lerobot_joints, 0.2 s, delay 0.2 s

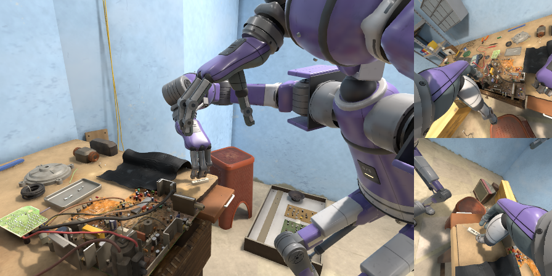R joints 123 58 -74 108 116 -75 -51, 485 -143 42, 0 0 -100, -15 99 0, 22, tips 15 28 124, 21 65 125, 4 66 125, -12 67 122. L joints 156 31 -75 113 83 -102 80, 505 43 232, 0 0 -100, -100 0 0, 96, tips 15 12 123, 21 -106 124, 4 -106 125, -13 -107 122. Torso joints 169. Camera 649 414 353, -29 -89 -35, -95 31 2
{"right_j1.pos": 123.0, "right_j2.pos": 57.6, "right_j3.pos": -74.4, "right_j4.pos": 108.0, "right_j5.pos": 116.3, "right_j6.pos": -75.0, "right_j7.pos": -50.5, "right_grip.pos": 23, "right_thumb_x.pos": 14.9, "right_thumb_y.pos": 28.4, "right_thumb_z.pos": 124.2, "right_index_x.pos": 21.0, "right_index_y.pos": 65.5, "right_index_z.pos": 125.2, "right_middle_x.pos": 4.1, "right_middle_y.pos": 65.9, "right_middle_z.pos": 125.5, "right_ring_x.pos": -12.5, "right_ring_y.pos": 66.7, "right_ring_z.pos": 121.7, "left_j1.pos": 155.7, "left_j2.pos": 31.2, "left_j3.pos": -74.5, "left_j4.pos": 113.2, "left_j5.pos": 83.2, "left_j6.pos": -102.3, "left_j7.pos": 79.9, "left_grip.pos": 100, "left_thumb_x.pos": 15.1, "left_thumb_y.pos": 12.0, "left_thumb_z.pos": 123.1, "left_index_x.pos": 21.1, "left_index_y.pos": -105.7, "left_index_z.pos": 124.2, "left_middle_x.pos": 4.0, "left_middle_y.pos": -106.2, "left_middle_z.pos": 125.3, "left_ring_x.pos": -12.5, "left_ring_y.pos": -106.9, "left_ring_z.pos": 121.6, "t1.pos": 168.5}

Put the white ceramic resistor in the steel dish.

{"right_j1.pos": 120.7, "right_j2.pos": 58.4, "right_j3.pos": -74.9, "right_j4.pos": 109.1, "right_j5.pos": 114.9, "right_j6.pos": -73.2, "right_j7.pos": -51.4, "right_grip.pos": 23, "right_thumb_x.pos": 14.9, "right_thumb_y.pos": 28.1, "right_thumb_z.pos": 124.3, "right_index_x.pos": 21.0, "right_index_y.pos": 65.5, "right_index_z.pos": 125.2, "right_middle_x.pos": 4.1, "right_middle_y.pos": 66.1, "right_middle_z.pos": 125.6, "right_ring_x.pos": -12.5, "right_ring_y.pos": 66.6, "right_ring_z.pos": 121.8, "left_j1.pos": 155.7, "left_j2.pos": 31.2, "left_j3.pos": -74.5, "left_j4.pos": 113.2, "left_j5.pos": 83.2, "left_j6.pos": -102.3, "left_j7.pos": 79.9, "left_grip.pos": 100, "left_thumb_x.pos": 15.1, "left_thumb_y.pos": 12.0, "left_thumb_z.pos": 123.1, "left_index_x.pos": 21.1, "left_index_y.pos": -105.7, "left_index_z.pos": 124.2, "left_middle_x.pos": 4.0, "left_middle_y.pos": -106.2, "left_middle_z.pos": 125.3, "left_ring_x.pos": -12.5, "left_ring_y.pos": -106.9, "left_ring_z.pos": 121.6, "t1.pos": 168.5}
